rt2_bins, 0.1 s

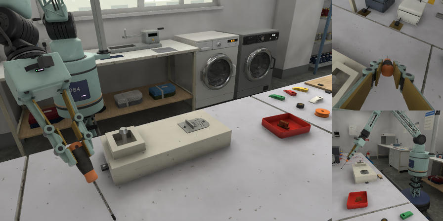R 977 -50 150, 60 22 -77, 35 -94 0, 31. Camera 1455 -29 461, -82 36 -45, 43 90 -5

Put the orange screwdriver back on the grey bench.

0 128 128 128 128 128 128 255
